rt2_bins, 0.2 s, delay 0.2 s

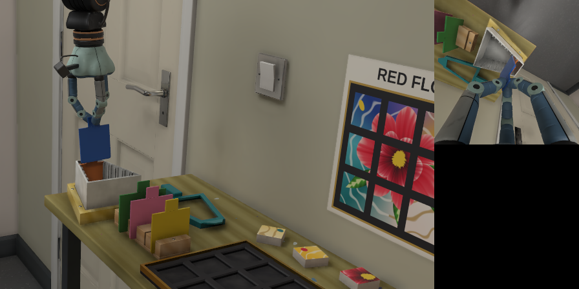R 483 126 184, 8 -3 -100, 18 98 -2, 0, tips 0 -8 146, 5 4 145, -5 4 146. Camera -218 -897 494, 70 66 -27, 70 -71 8

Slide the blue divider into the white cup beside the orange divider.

0 129 127 124 130 125 129 194 128 128 128 128 128 128 128 128 128
